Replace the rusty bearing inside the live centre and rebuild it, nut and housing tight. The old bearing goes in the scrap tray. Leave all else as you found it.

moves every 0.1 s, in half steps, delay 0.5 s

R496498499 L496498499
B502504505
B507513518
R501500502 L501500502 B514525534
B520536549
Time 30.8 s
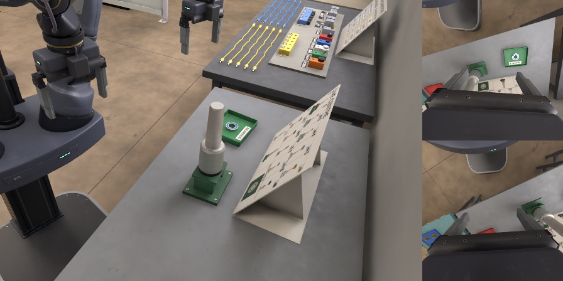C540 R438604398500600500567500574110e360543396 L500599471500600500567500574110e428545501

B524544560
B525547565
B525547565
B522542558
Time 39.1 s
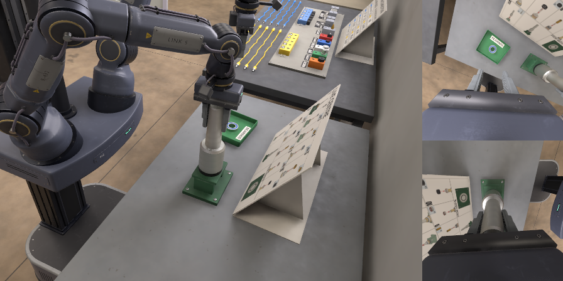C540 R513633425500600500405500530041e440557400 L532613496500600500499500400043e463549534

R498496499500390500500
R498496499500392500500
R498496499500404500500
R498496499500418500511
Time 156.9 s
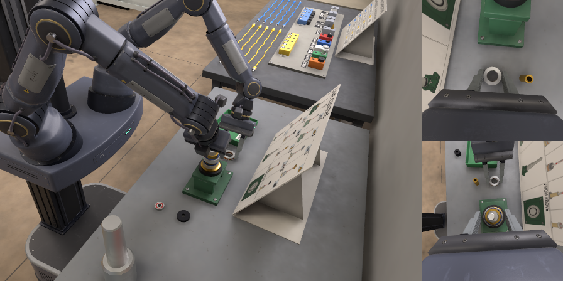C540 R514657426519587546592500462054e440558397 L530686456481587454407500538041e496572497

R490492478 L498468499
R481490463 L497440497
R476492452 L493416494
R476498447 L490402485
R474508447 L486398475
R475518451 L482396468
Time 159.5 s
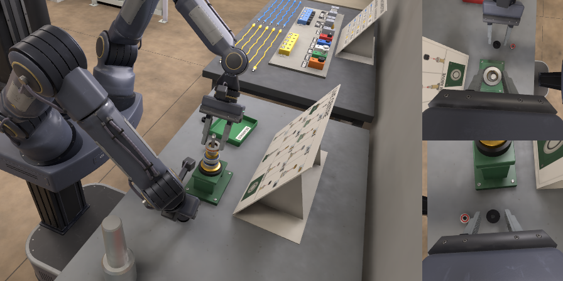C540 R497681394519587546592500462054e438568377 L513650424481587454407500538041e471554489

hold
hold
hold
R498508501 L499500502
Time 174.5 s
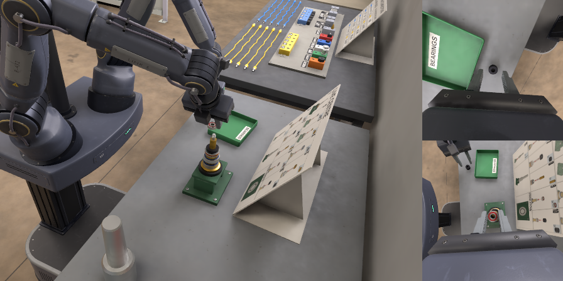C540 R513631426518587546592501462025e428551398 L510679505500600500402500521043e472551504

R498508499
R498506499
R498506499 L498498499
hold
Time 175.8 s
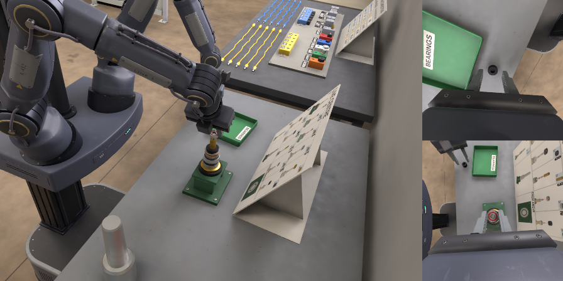C540 R514639426519587546592500462025e432553398 L509681505500600500402500521043e474552504

L498500499
hold
R498500499500500500519 L498498499500500500460
L498498499500500500460
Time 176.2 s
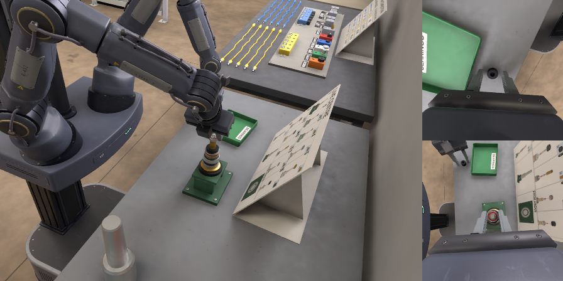C540 R514642426519587546592500462025e433554397 L509686505500600500402500521043e479555503

L500498500500500500460
L499500502500500500466
L498500501
R498498501
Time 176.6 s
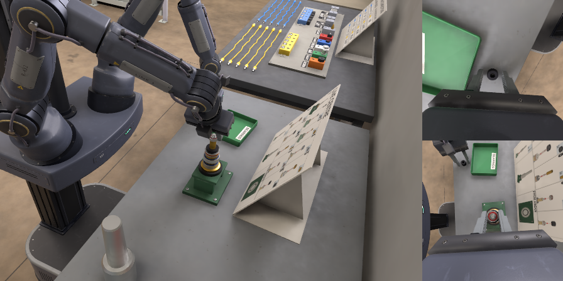C540 R514642426519587546592500462025e433554398 L509687505500600500402500521043e479556503

hold
hold
hold
hold
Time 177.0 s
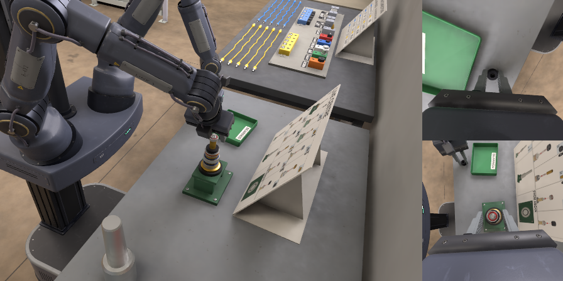C540 R514642426519587546592500462044e433554397 L509687505500600500402500522023e479556503

hold
R493494488 L498488499
R487488473501498498500 L498472499
R473478449500492500500 L499448496501498498500
R462472431498480501500 L499430489501494498500
R456468427494450500500 L500424471500488500500
R451470432489420501520 L503426453500482500500
R453474439487408501500 L504432435500474500500
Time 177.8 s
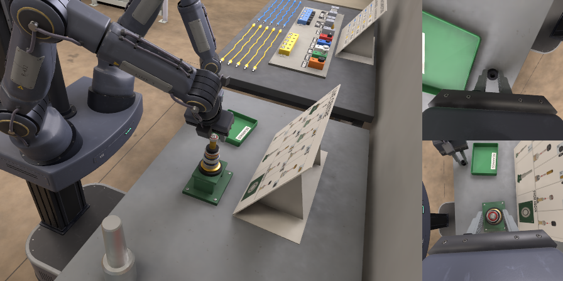C540 R514641426519587546592500462044e433554397 L509686506500600500402500521023e479555503

R455476446488404499500 L504436420500468500500
R458476450488402497500 L505436412500464500500
R462478452489402495500 L504434407499460502500
R466482453490404493500 L505436410499458502500
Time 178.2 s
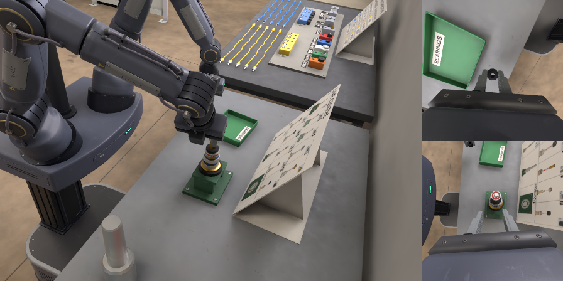C540 R507637414513587547597500474044e428553392 L509675504501600500402501518023e466548503

R468482453492404491500 L505436412500456500500
R470484454495404490500 L503436409500456500500
R472486454495404490500 L503436409500456500500
R473488455497404489500 L505438410500458500500
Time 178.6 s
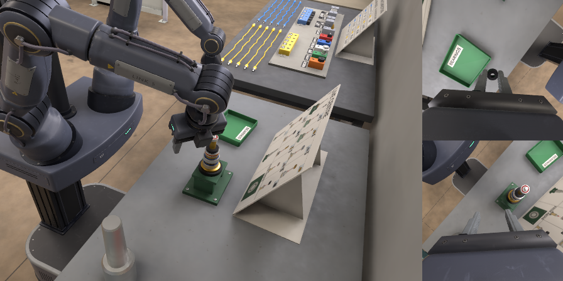C540 R497631401484591538591499541057e432556389 L510660488501600500400501497023e454545496

R475490455499402487500 L506440408498460499500
R475494455501404488500 L505452402498464499500
R477494458505406491500 L506468400500468500500
R476496460507406491500 L507490404500474500500
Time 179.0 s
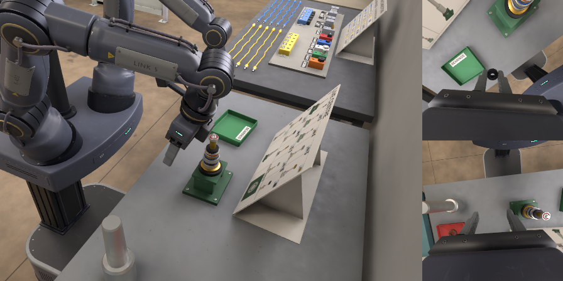C540 R490627390470595514540499592064e430555388 L511645468500600500406500465023e446546485

R476498460507404491500 L505508416498480499500
R474498461508404494500 L502522442498490499500
R472498461509402496500 L501528469
R470498458511404497500 L501524490
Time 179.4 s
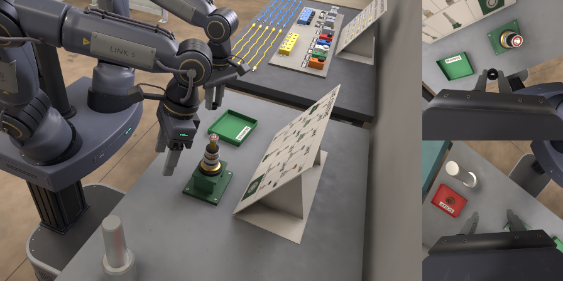C540 R484625379479597491460500592064e419551386 L512631445500600500424500435023e443550474

R468498458511404499500 L500516500
R465500455510404503500 L499512504
R462500452509406505500 L499508504
R458506444509416505500 L499506502
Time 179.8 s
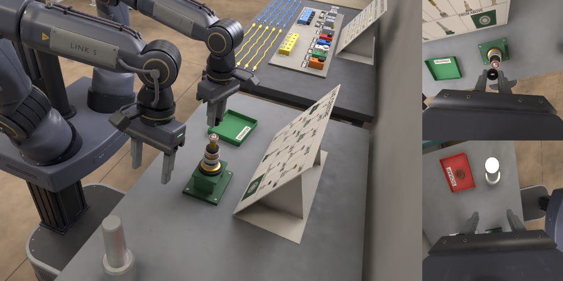C540 R479625370494599487410500543064e406549384 L513632426500600501434500425023e445558462

R459516447507432504500 L499506502
R471524465503460503500 L499506504
R484524483 L499506504
R494512498 L499504504
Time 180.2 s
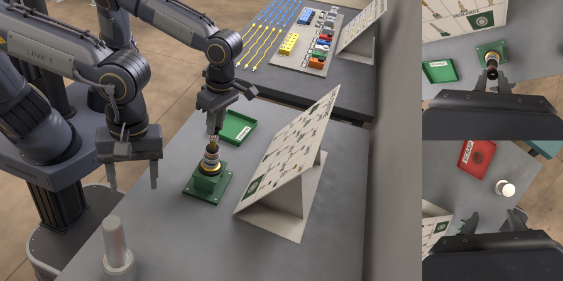C540 R473625361501600493402500481064e397548383 L513636425500600500434500425023e446560460

R498502501 L499504502
hold
hold
hold
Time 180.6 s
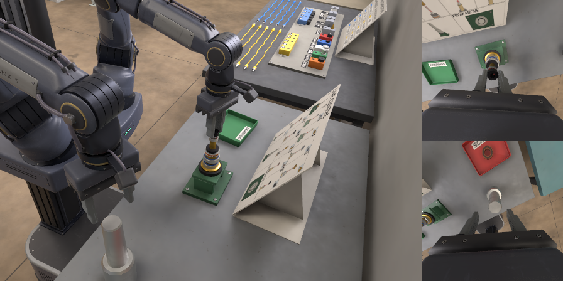C540 R464628349500600500429500430064e394549381 L513638425500600500434500425023e446560460

hold
hold
R501498504
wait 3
L498502501500534500500
L498502501500570500500
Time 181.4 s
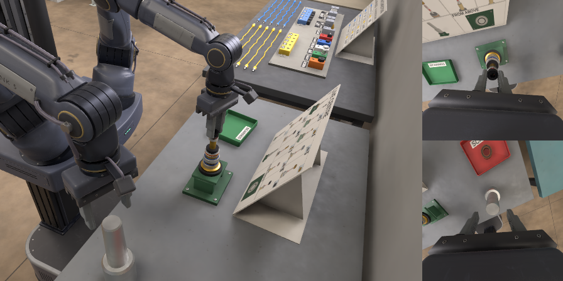C540 R463630348500600500429500430064e395549381 L513639425500600500434500425023e446560460

L498502501500592500500
L499502502500606500500
L499502502500610500500e522490523
L500502500500610500500
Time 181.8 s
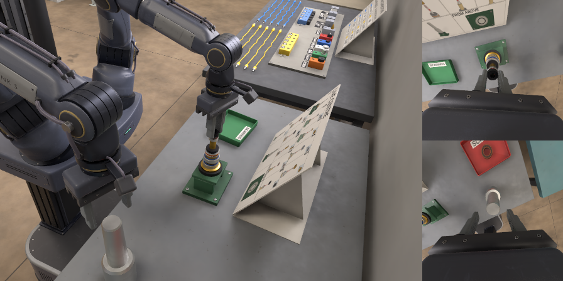C540 R463630348500600500429500430064e395549381 L513639425500600500434500425023e446560460

L500502500500612500500
L500502500498610499500
L500502500498610501500
L500502500499612502500
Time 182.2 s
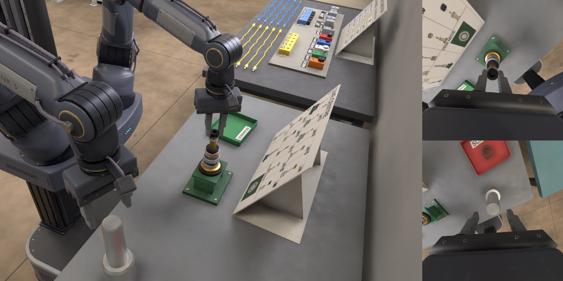C540 R463630348500600500429500430064e395549381 L513639425500600500401500490023e450557465

L500502500500612500500
L500502500498610499500
L498502499498610499500
L498502499500610500500
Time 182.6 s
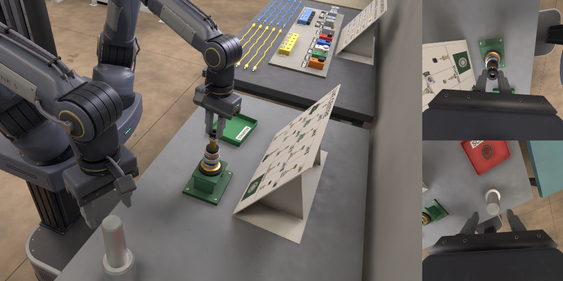C540 R463630348500600500429500430064e395549381 L513639425500600500425500566023e455555471

L498502499500612500500
L498502499500612500500e522504517
L498502499499612502500
L498502499499610502500
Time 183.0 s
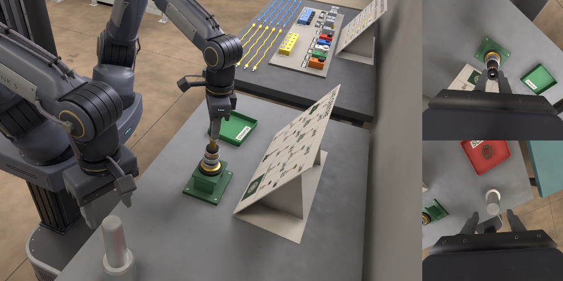C540 R463630348500600500429500430064e395549381 L513639425500600500499500600023e461554477

L498502499498612499500
L498502499498610499500
L498502499500612500500
L498502499499612502500
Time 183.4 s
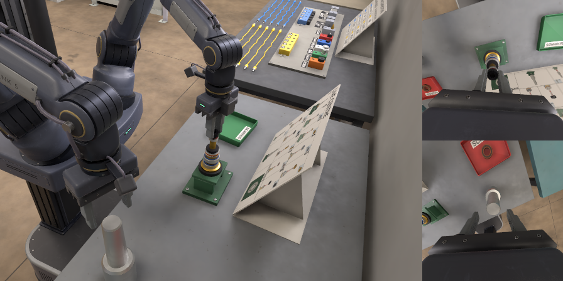C540 R463630349500600500429500430064e395549381 L513639425500600500573499569023e466554482

L498502499499610502500
L498502499500610500500
L498502499500610500500e519508512
L498502499499612502500
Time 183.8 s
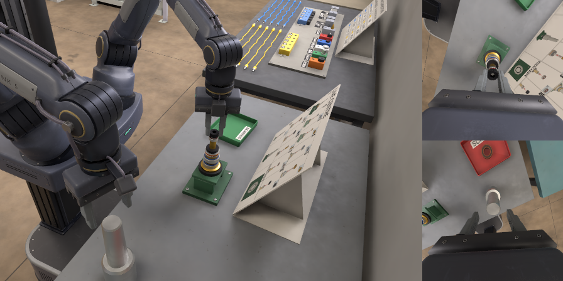C540 R463630348500600500429500430064e395550381 L513639425500600500600500503023e471555486

L498502499499610502500
L498502501500612500500
L498502501500612500500
L498502501500610500500
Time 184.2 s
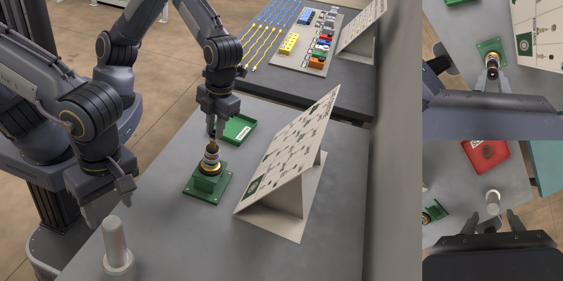C540 R463630348500600500429500430064e395550381 L513639425500600500561500421023e476557490

L498502501499598502500
L498502501499584502512
L498502501500550500500
L498502501500518500500
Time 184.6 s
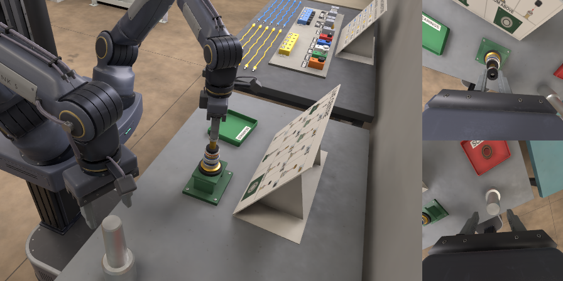C540 R463630348500600500429500430064e395549381 L513639425501600500483500402023e481559493

hold
L499500502
hold
hold
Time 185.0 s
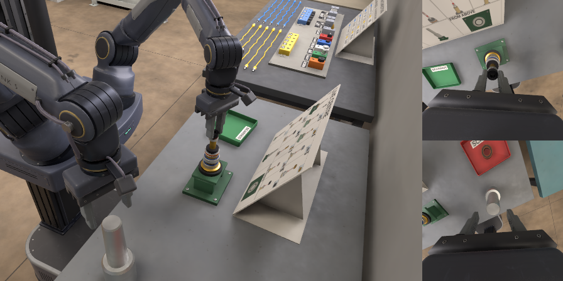C540 R463630348500600500429500430064e395549381 L513639425500600500425500433023e485562496

hold
hold
L501498504
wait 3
L498498501500466500500
L498498501500430500500
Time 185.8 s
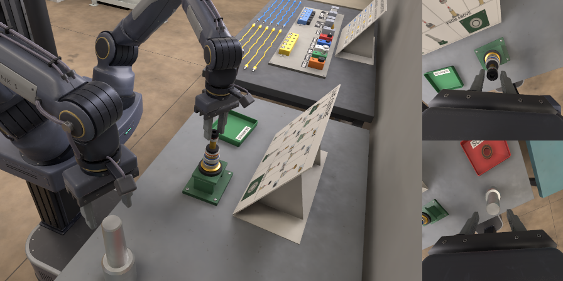C540 R463630348500600500429500430064e395549381 L513640425500600500423500436035e486562496

L499498502500406500500
L499498502500394500500
L499498502500390500500e474484482
L498498501500392500500
